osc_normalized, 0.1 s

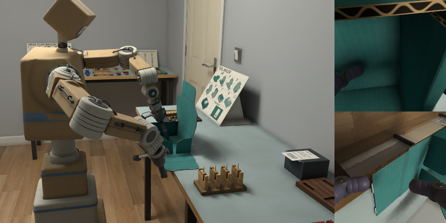R 378 -271 30, 36 65 -66, 2 71 71, 43, tips 0 -31 131, 0 29 130. L 473 80 18, 34 7 -94, 3 100 9, 64, tips 0 41 141, 0 -40 141. Base. Camera 82 -1463 589, 24 93 -27, 97 -24 2

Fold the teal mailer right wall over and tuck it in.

[0.012, 0.027, -0.053, 0.000, 0.000, 0.000, 0.28, 0.000, 0.000, 0.000, 0.000, 0.000, 0.000, 0.000, 0.000, 0.000, 0.000, 0.000, 0.000, -0.21, 0.000, 0.000, 0.000, 0.000, 0.000, 0.000, 0.000, 0.000, 0.000]
